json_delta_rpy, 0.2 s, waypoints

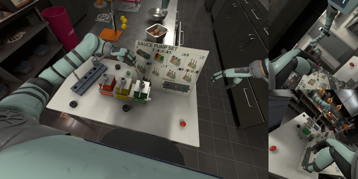R 441 -299 288, 0 0 -100, 26 97 0, 44, tips 12 11 105, 18 67 106, 3 67 106. L 442 117 318, 0 -65 -76, 0 76 -65, 0, tips 12 -36 104, 21 -50 106, 5 -44 104. Base. Head 14 57. Camera 69 16 704, 52 13 -85, 24 -97 0

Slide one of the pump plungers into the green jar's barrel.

{"right": {"grip": 0.55, "thumb": {"thumb_x": 0.1, "thumb_y": -0.3, "thumb_z": 0.0}, "index": {"index_x": 0.0, "index_y": 0.1, "index_z": 0.0}, "middle": {"middle_x": 0.0, "middle_y": 0.1, "middle_z": 0.0}}, "left": {"position": {"x": -0.5, "y": -9.8, "z": 1.6}, "rotation": {"roll": 4.0, "pitch": -0.1, "yaw": 0.0}, "thumb": {"thumb_x": 0.2, "thumb_y": -7.7, "thumb_z": -2.8}, "index": {"index_x": -1.5, "index_y": 5.6, "index_z": -1.9}, "middle": {"middle_x": 0.0, "middle_y": 1.3, "middle_z": -0.6}}, "base": {"forward": 0.0, "left": 0.1, "turn_left": 0.0}, "head": {"pan": -0.1, "tilt": 0.0}}
